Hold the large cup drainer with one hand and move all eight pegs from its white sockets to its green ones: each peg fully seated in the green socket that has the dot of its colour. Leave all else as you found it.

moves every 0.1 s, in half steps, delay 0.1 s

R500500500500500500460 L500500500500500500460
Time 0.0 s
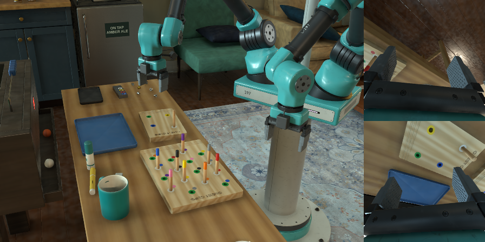C527 R473642597501600500578500437094 L576647499501600500578500437094

R500500492499500499460 L497500500500502500460
R503500479500502497460 L493500501499506501460
R505502461500504494460 L487500501497514500460
R507502445496504490460 L482500500497522500460
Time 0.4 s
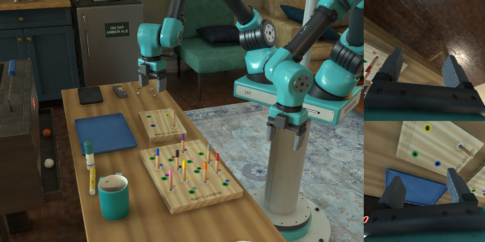C527 R474642594502600500577499437072 L575647499500600499576500435069

R510506427494506484460 L476500500494530500464
R512508409491506478460 L472500501493540501500
R514512399486506472460 L467500502492550500500
R514514399481506469460 L466500501492554500500
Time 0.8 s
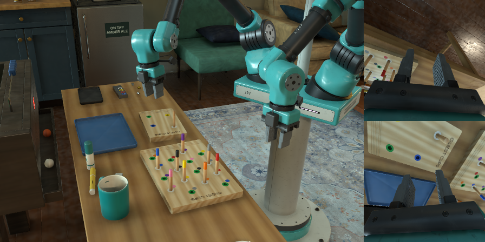C527 R476644577515599495573485434036 L569647499500600495556496417033

R513516397476506467500 L466498501489560499500
R513516397472502466500 L467498502487562498500
R510518397468500467500 L467500502489566497500
R510520397464498468500 L467500502488568495500
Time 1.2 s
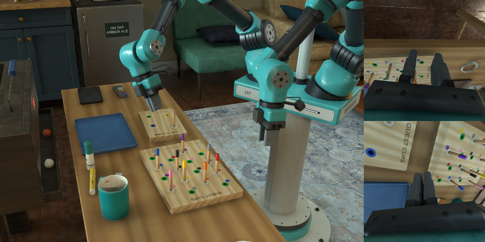C527 R480647554539589477564456437000 L562646499497599488514488402028

R513520400463498471500 L467498502488570495500
R513522403465498475500 L466498504486574494500
R512522417470498481500 L467498502485574492500
R511522431477498486500 L466498504483574493500
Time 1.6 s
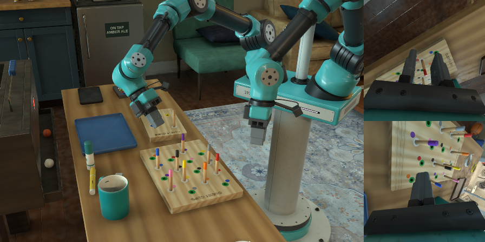C527 R483652533555572458554430453000 L555646500494598481460480411028

R511518452486498491500 L466498504485574492500
R510518469493500495500 L466500504484574491500
R506512486 L466498504482574489500
R503504495 L467498502482572489500
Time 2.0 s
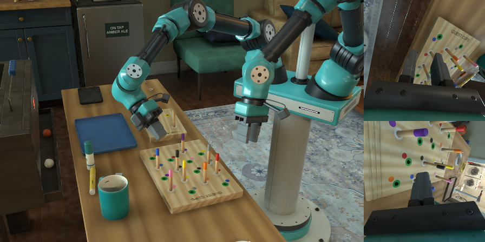C527 R485656524560564452550423459000 L547646500488596474418476449028

R500500500 L467498502482570489500
L466500504482568489500
L466500504482566489500
L466500501482562489500
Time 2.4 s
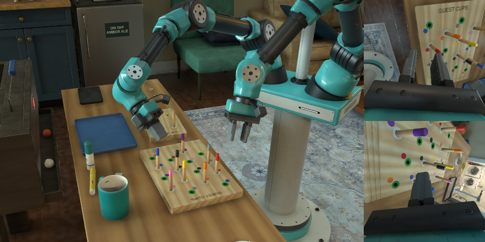C527 R485656523560564452550423459000 L540646501482594470402481500028

L466500501484558488500
L466502501484554488500
L467504500485548492500
L469506498486542494500
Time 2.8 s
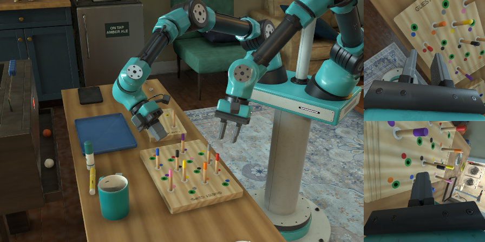C527 R485656523560564452550423459000 L532646501477592468410492544028

L473508497489532494500
L478508496493522495500
L485506495496512498500
L490506495
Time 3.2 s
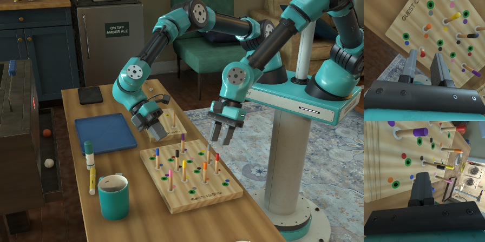C527 R485656523560564452550423459000 L527648500473591467422500562028

L496504496500500500500
hold
hold
R500504500 L500502500
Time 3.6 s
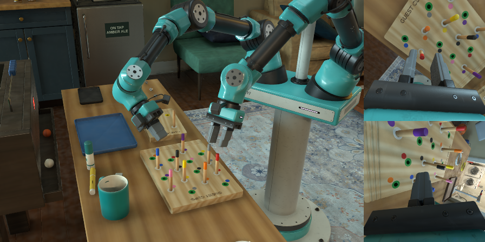C527 R485656523560564452550423459000 L526648500473591467422500563028

R500520500 L499510499
R499538501 L499518499
R497554500 L500530497
R497560500 L500540497500500497500
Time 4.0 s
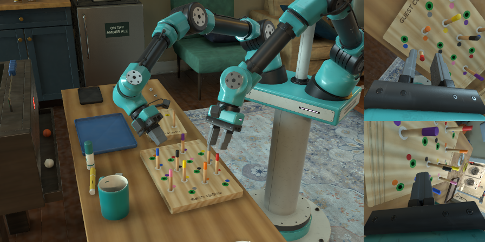C527 R485661524560564452550423459000 L526651499473591467422500563028

R499552499 L499542499
R499540501 L499536499
R500530500 L501526499
R500526500 L500516500
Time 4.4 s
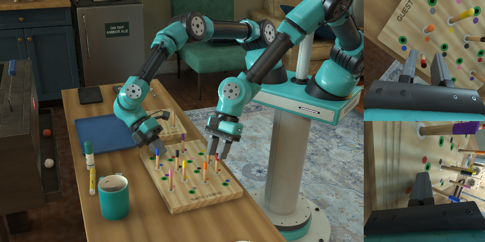C527 R485672524560564452550423459000 L526659499474591467422501563028

R500516500 L499506501
hold
L500500500
hold
L500500500500500500472
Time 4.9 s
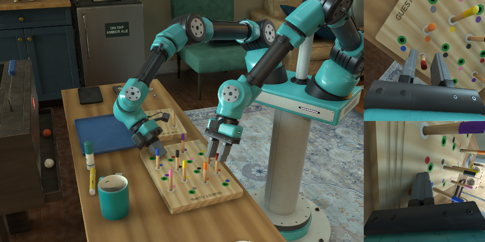C527 R485673524560564452549423460000 L526661499474591467422501563028

hold
hold
hold
hold
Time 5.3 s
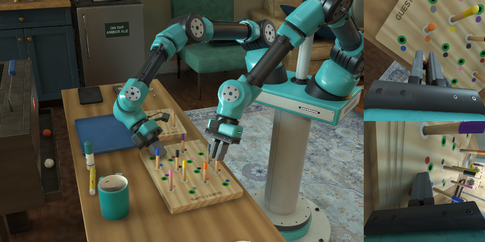C527 R485673524560563452549423460000 L526661499474591467422501563008

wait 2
R500524500 L499492499
R500530500 L499484499
L500468500
R500532500 L500460500
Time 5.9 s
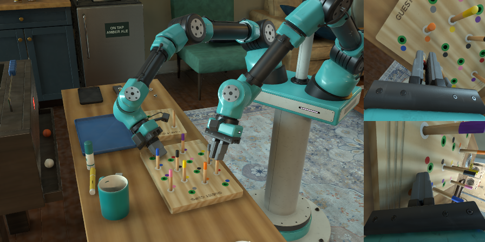C527 R485673524561563451549422460000 L526660499474591468422500563008

L500474500
hold
hold
hold
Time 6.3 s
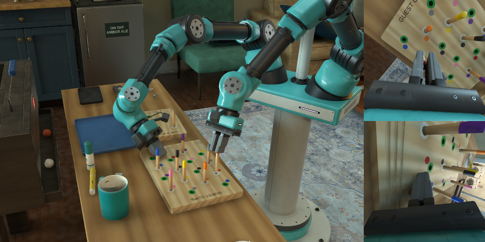C527 R485673524561563451548422460000 L526654499474591467422501563008

hold
hold
L499502499
hold
L499502499
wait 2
R500522500 L487492506
R500512500 L471486515
L452486527500502500500
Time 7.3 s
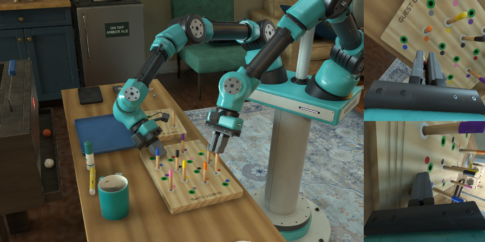C527 R485673524561563451548422460000 L525654499474591467422500563008

R500510500 L439492533500504500500
L427498541500504500500
L419500545500504500500
L417500545
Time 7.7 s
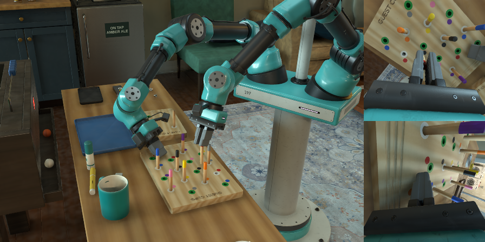C527 R485673524560564452549423460000 L510652508473591468424500565008

L418500543500504500500
L431508537
L447518528
L465520518
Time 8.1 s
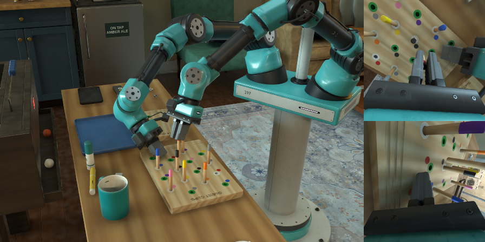C527 R485673524560564452549423460000 L496653515473591469425501566008

L478518511
L490510506
hold
hold
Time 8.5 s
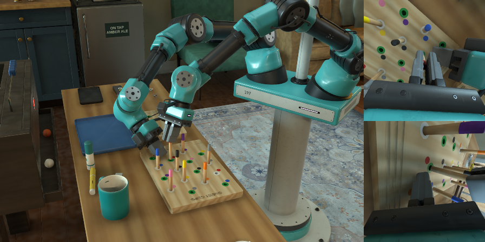C527 R485673524560564452549423460000 L490656518473591469425501566008

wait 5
L500498500
hold
L500500500
hold
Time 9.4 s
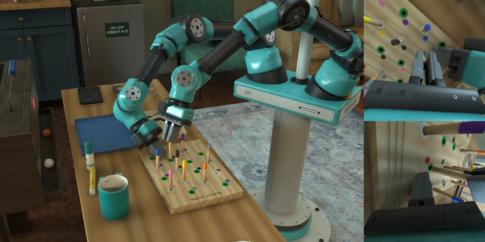C527 R485673524560564452549423460000 L490656518473591469425501566008

L500502497
L500504497
L500508497
L499516499
L500516500
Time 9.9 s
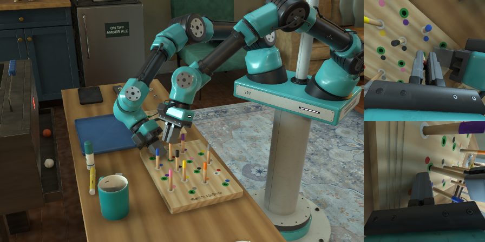C527 R485673524560564452549423460000 L491657518473591469425501566008

hold
hold
hold
L500512500
L500520500500500500500
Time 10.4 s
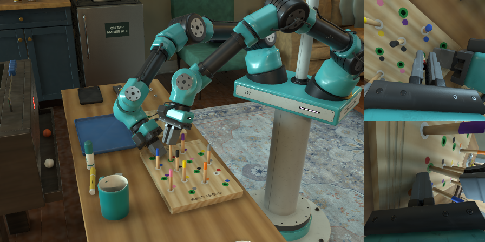C527 R485673524560564452549423460000 L490658518472591468425500566008

L500526500
L501528499
hold
hold
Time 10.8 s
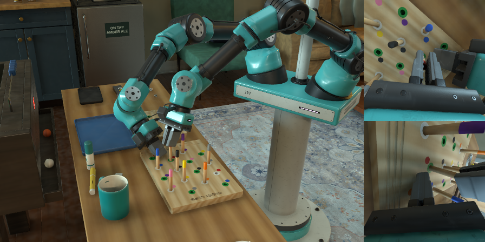C527 R485673524560564452549423460000 L490660518472590468425500567008

L500518500501500499500
hold
L500516500
L500508500
L500500500
hold
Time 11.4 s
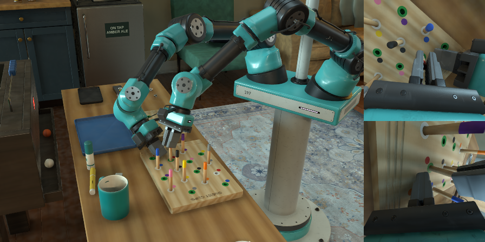C527 R485673524560564452549423460000 L490661518472591468425500567008

L501498501
hold
hold
L500498500501500499520
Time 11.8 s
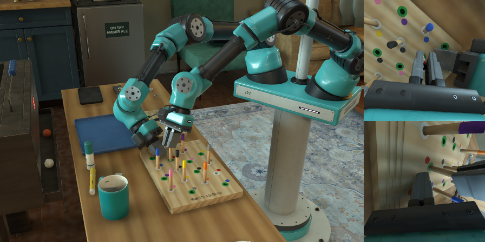C527 R485673524560564452549423460000 L490661518472591468425500566008

hold
hold
hold
hold
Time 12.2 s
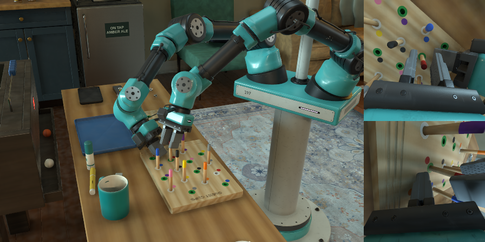C527 R485673524560564452549423460000 L490661518472591469425500566028

hold
L500490500
L500470500
L510454494500498500500
L531450483500496500500
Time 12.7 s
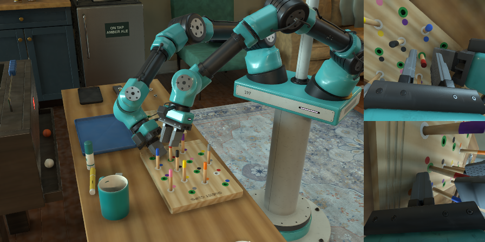C527 R485673524560564452549423460000 L490658518472591469425500567028

L535464461500494500500
L521488433500492500500
L507520432500492500500
L498544456500494500500
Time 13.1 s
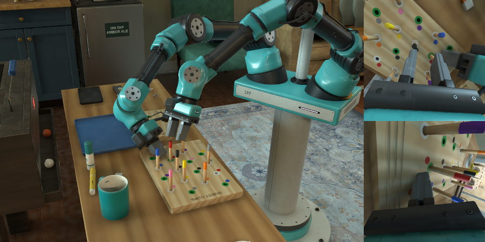C527 R485673524560564452549423460000 L496651507474591467422500563028

L495552483
L498540494
L499524499
L500512500
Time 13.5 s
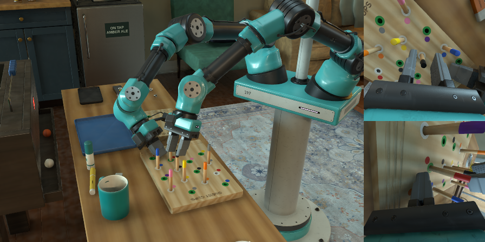C527 R485673524560564452549423460000 L496659503475591467421500561028

hold
hold
hold
L500500500500500500472
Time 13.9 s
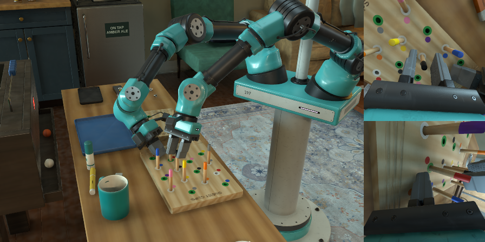C527 R485673524560564452549423460000 L496661503474591467421500561028

hold
hold
hold
hold
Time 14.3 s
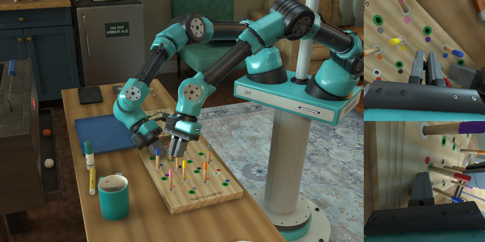C527 R485673524560564452549423460000 L496661503474591467421500561008

hold
R500514500 L499496499
R500518500 L499490499
R500520500 L500476500
L499460501
L499462501
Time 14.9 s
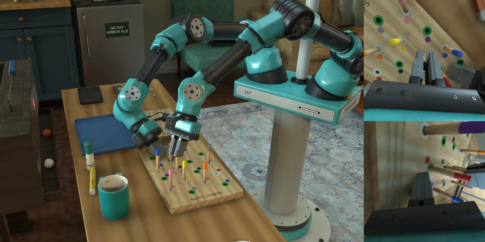C527 R485673524560563452549423460000 L496660503475591467421500561008

L500486500
hold
hold
hold
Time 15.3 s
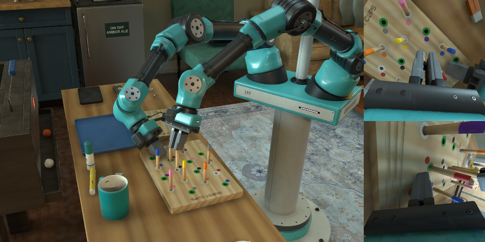C527 R485673524560563452549423460000 L496655503474591467421500561008

hold
R500516500 L509494498500498500500
R500512500 L523486496
L540486494500496500500
L551492492500494500500
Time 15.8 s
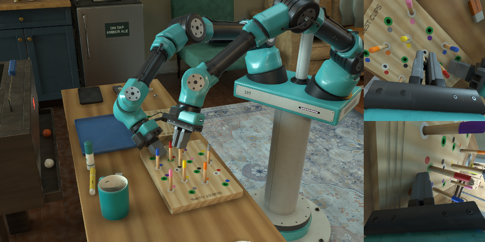C527 R485673524560563452549423460000 L499653503475591466420500560008

R500510500 L550506490500494500500
L543518491500494500500
L530522495
L517516495
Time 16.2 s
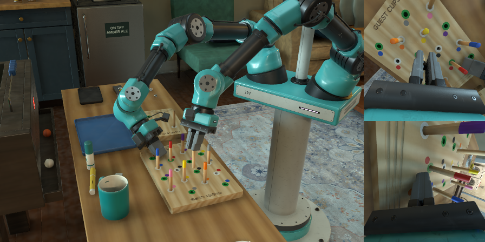C527 R485673524560564452549423460000 L510655501476591465418500557008

L509510498
hold
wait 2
L499502501
L499506501
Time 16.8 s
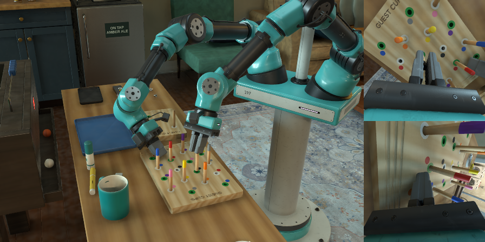C527 R485673524560564452549423460000 L511656501476591465418500557008

L500512500
L500516500
L500512500
hold
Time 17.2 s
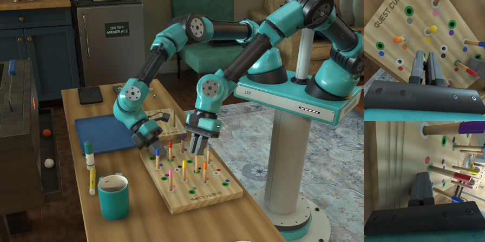C527 R485673524560564452549423460000 L511658501476591465417500556008

hold
L499512499501500499500
L499520499
L500524500
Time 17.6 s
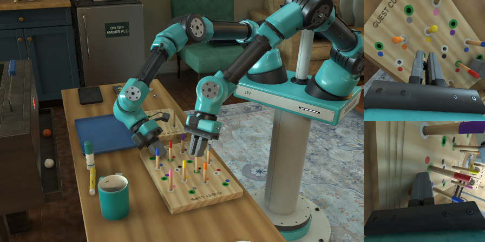C527 R485673524560564452549423460000 L511659501477591465418501557008

L500526500
L500524500
L500518500
hold
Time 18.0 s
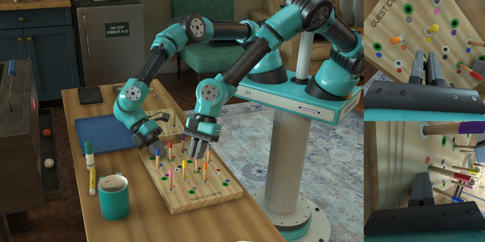C527 R485673524560564452549423460000 L511661501477591465418501557008

hold
L500508500
L500500500
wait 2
L500498500500500500519
hold
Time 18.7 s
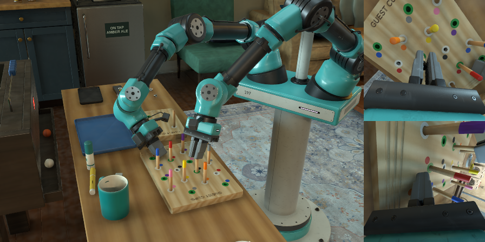C527 R485673524560564452549423460000 L511661501477591465418501557009

hold
hold
L500498500
L500482500
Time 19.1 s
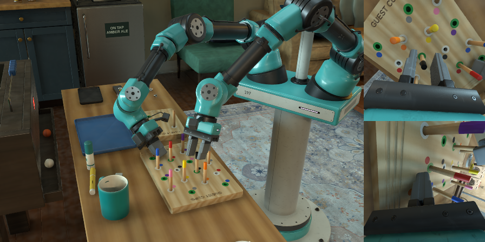C527 R485673524560564452549423460000 L511661501477591465418501557027

L497464497
L487452485
L475454472500498500500
L461478457
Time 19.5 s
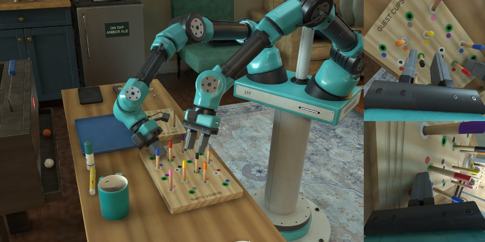C527 R485673524560564452549423460000 L509653499477591465417500556027

L453508448500498500500
L465534461
L481546479
L495542491
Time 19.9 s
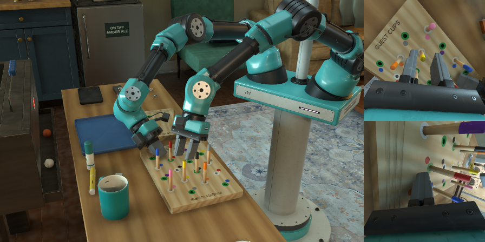C527 R485673524560564452549423460000 L501657490477591465417500555027

L499532499
L500514500
L500506500
hold
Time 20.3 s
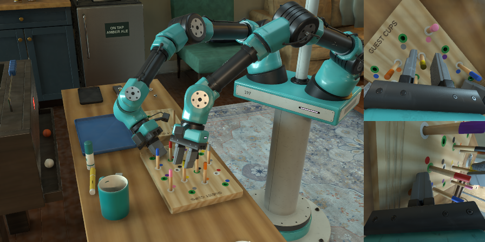C527 R485673524560564452549423460000 L501661490477591465417500555027

hold
R500520500 L500500497500500500492
R500528500 L500502497500500500472
R500530500
L500502500
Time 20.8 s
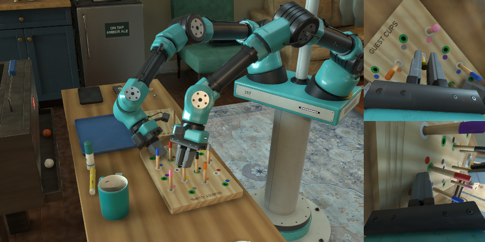C527 R485673524560563451549422460000 L501661489477591465417500555010

hold
L500500500
L500492500
L500484500
L500468500
